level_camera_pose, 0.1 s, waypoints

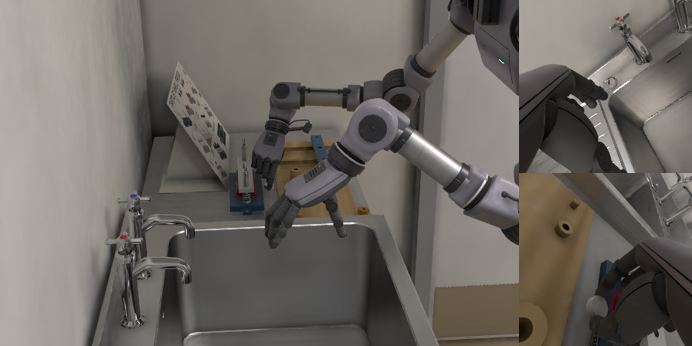R -1 885 1965, -21 98 -1, -20 -5 -98, 9, tips 14 30 124, 22 64 125, 5 44 65, -12 41 58, -27 39 53. L 63 630 1188, 0 100 0, 100 0 4, 96, tips 15 12 123, 26 -105 124, 5 -106 125, -16 -106 122, -40 -102 103. Base. Camera 923, -1 40 92, 100 3 0
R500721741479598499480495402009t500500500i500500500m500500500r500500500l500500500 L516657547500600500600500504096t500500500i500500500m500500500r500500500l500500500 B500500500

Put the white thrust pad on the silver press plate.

R495706741480598502465495406000t502508498i499492498m500501498r500501498l500501499 B501500500
